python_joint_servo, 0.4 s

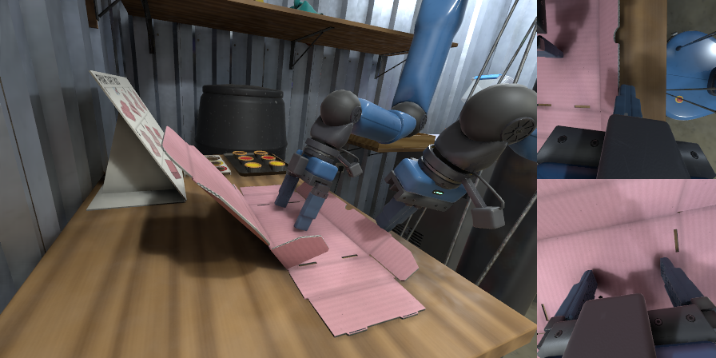R joints -30 5 96 -8 -81 21, 493 -13 839, 36 5 -93, 15 -99 1, 93. L joints -9 -20 122 23 -87 -83, 347 87 864, 19 -42 -89, -98 2 -22, 0. Torso joints 719. Base. Camera 645 436 1068, -20 -92 -32, -98 19 7
right.servo_j([-0.517, 0.086, 1.667, -0.134, -1.411, 0.362])
right.gripper.move(0.093)
left.servo_j([-0.153, -0.341, 2.129, 0.399, -1.522, -1.452])
left.gripper.move(0.000)
torso.move(0.719)
base.move(0.000, 0.000, 0.000)

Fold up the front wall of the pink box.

right.servo_j([-0.527, 0.094, 1.621, -0.157, -1.403, 0.363])
right.gripper.move(0.094)
left.servo_j([-0.129, -0.195, 2.027, 0.430, -1.548, -1.443])
torso.move(0.718)
